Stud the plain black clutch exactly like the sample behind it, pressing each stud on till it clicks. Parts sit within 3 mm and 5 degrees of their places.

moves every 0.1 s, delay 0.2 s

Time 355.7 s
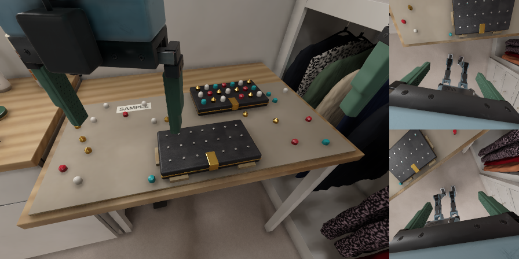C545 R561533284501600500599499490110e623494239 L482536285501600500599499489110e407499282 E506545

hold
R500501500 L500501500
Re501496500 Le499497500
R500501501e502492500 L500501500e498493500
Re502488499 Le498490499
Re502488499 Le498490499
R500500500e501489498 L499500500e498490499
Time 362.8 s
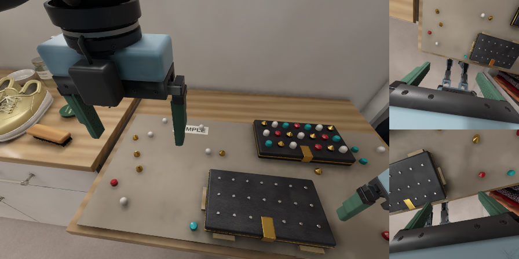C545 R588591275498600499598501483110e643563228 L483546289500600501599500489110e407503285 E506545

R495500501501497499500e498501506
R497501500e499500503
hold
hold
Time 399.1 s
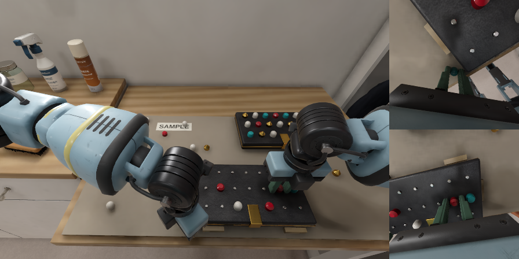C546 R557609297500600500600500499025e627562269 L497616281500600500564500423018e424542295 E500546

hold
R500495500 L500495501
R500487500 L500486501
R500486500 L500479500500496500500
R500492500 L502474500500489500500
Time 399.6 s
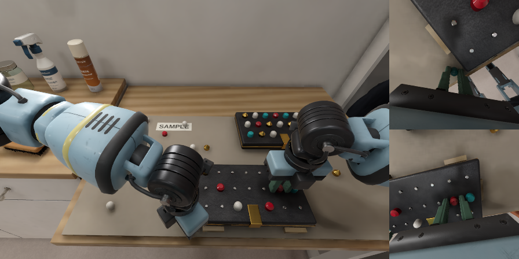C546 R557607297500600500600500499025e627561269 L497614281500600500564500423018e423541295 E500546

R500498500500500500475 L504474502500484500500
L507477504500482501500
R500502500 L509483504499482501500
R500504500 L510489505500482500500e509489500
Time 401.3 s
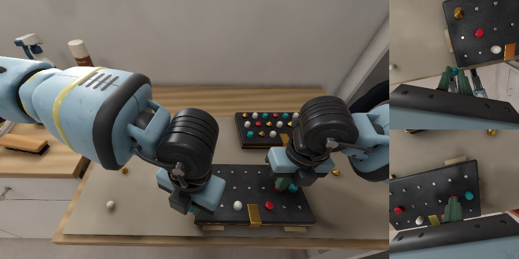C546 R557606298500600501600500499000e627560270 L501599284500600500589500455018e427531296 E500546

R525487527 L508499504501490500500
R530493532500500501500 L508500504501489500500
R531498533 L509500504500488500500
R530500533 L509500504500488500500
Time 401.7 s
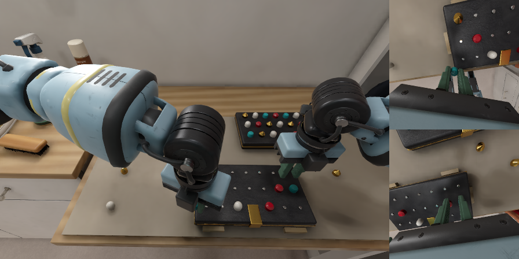C546 R564600305500600500600500499029e629557268 L504598285500600500593500462018e429531296 E500546

R529501533 L508501504500488500500
R527506530 L507501504500488499500
R524511526 L507501503500488499500
R516514518 L506501502500488500500
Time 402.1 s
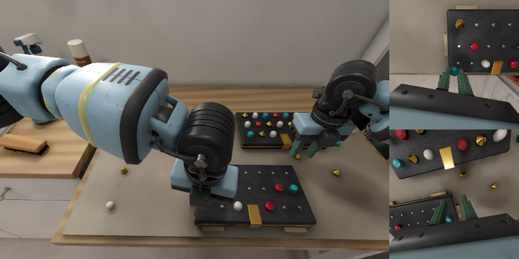C546 R577600319500600500600500499034e631556266 L508599286500600500598500480018e433531296 E500546

R507515509 L504502501500489500500
R503510503 L501501501500494500500
L500500501500498500500
R500500500
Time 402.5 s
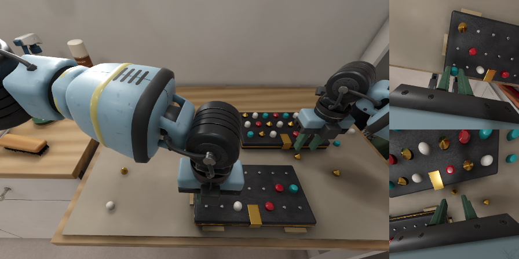C546 R584606328500600500600500500034e630558267 L510599287500600500600500498018e435531296 E500546

hold
R500502500 L500502500
R500509500 L500511499
R500517500 L500519499
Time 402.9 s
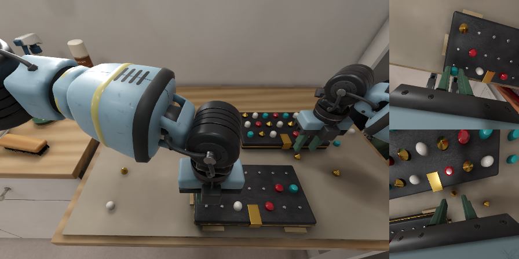C546 R585607328500600500600500499034e630558267 L510599288500600500600500500018e435531296 E500546

R500521500 L500516500
R500519500 L500510500
R500514500 L500507500
R500509500 L500506500
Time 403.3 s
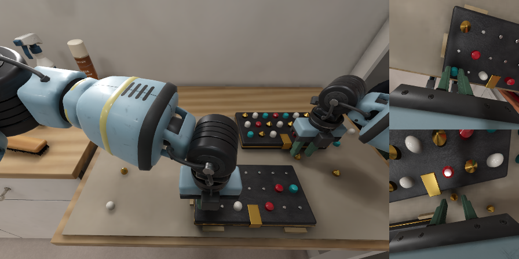C546 R585614328500600500600500500034e630560266 L510605287500600500600500499018e435535297 E500546

R500505500
hold
R500500500
hold
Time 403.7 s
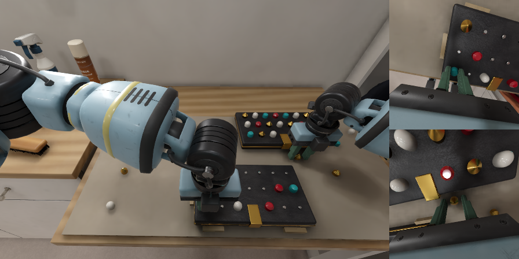C546 R585618328500600500600500500034e630562266 L511607287500600500600500499018e436536297 E500546

R500500500500500500466 L500501500500500500510
R500500500 L500501500500500500507
hold
hold
R500498500 L500499500
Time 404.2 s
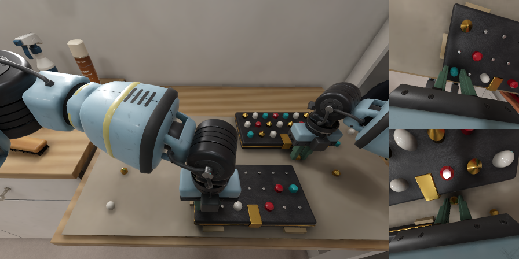C546 R585617328500600500600500500019e630562266 L510608287500600500600500499025e436536297 E500546

R500486500 L500492500
R499472499 L500485500
R494465493 L500488501
R487466486 L500495501500500500475
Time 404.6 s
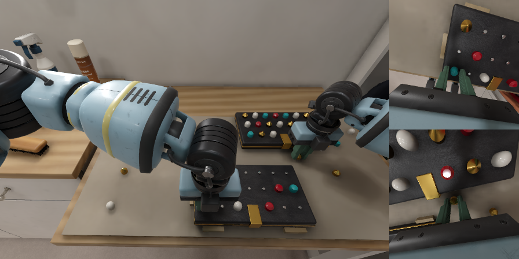C546 R585615328500600500600500500018e630561266 L510606287500600500600500499025e435536297 E500546

R481476480e502490501 L500500500
R478487478e501493501 Le502497500
R481495480 L500503500
R486499485 L500504500
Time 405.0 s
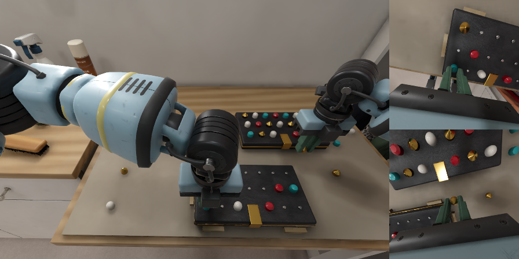C546 R579601322500600501600500499018e631556266 L510603287500600500600500499007e435534296 E500546

R492501492 L500504500
hold
hold
hold
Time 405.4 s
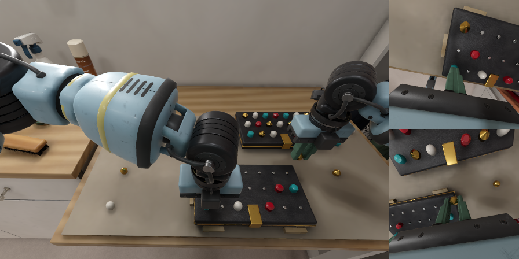C546 R573600316500600500600500499018e631556266 L511603287500600500600500499000e435533296 E500546

L500508500
L500512500
L500512500
hold
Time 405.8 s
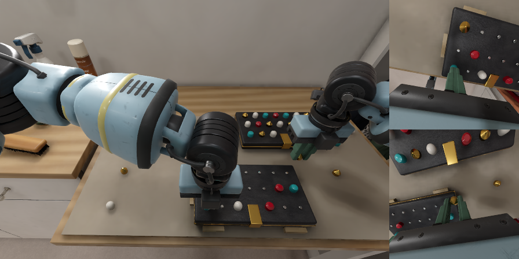C546 R573600316500600500600500499018e631556267 L511604288501600500600499499000e435533297 E500546

hold
hold
R499500500 L495498502
R497500498 L488487506500500501534
R496499497 L475483513500500500500
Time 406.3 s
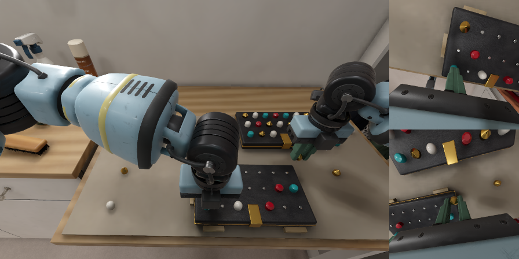C546 R573600315500600500600500499018e631556267 L511604288500600500600500499000e436534297 E500546

R495499495 L463488517
R495500495 L458495519
R495500496 L457499520e458497488
R496500496 L458500521
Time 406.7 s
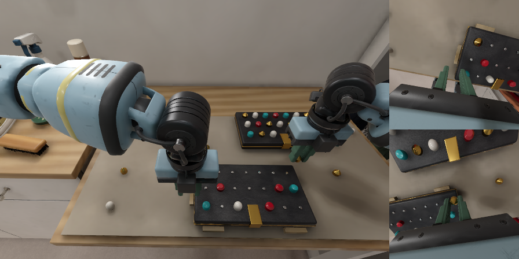C546 R571600314500600500600500499018e631556267 L498598293500600500600500499033e424531295 E500546

R496500495 L457500521
R495501495 L457501520
R495500495 L457500521
R496500495 L458500521
